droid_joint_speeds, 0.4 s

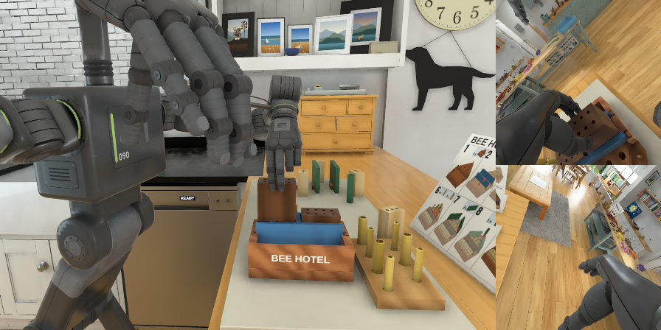R joints 118 71 -82 95 -100 94 -146, 457 -438 365, 0 0 -100, 97 -24 0, 96, tips 15 -12 123, 21 106 124, 4 106 125, -13 107 122, -28 104 102. L joints 77 35 -62 106 92 -75 -13, 418 33 198, 3 -1 -100, -15 99 -1, 42, tips 19 -20 126, 21 -78 127, 3 -77 128, -10 -40 66, -22 -39 60. Torso joints 374. Base. Camera 595 -672 404, -32 92 -23, 95 32 -2

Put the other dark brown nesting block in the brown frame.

[0.00, 0.00, 0.00, 0.00, 0.00, 0.00, 0.00, 0.00, 0.000, 0.000, 0.000, 0.000, 0.000, 0.000, 0.000, 0.000, 0.000, 0.000, 0.000, 0.000, 0.000, 0.000, 0.000, -0.05, 0.01, -0.02, 0.01, -0.03, 0.03, -0.02, 0.72, 0.000, 0.000, 0.000, 0.000, 0.000, 0.000, 0.000, 0.000, 0.000, 0.000, 0.000, 0.000, 0.000, 0.000, 0.000, 0.000, 0.000, 0.000, 0.000]
